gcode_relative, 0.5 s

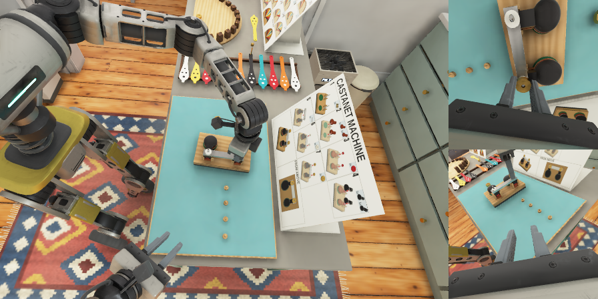R 446 -147 151, 28 77 -57, 94 -34 0, 29. L 539 163 95, 0 0 -100, 21 98 0, 25. Base. Camera 538 -186 745, -7 47 -88, 95 29 8

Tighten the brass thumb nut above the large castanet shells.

T2 G91 G1 X0.0 Y0.0 Z0.0 A0.0 B0.0 C3.8 S36.2
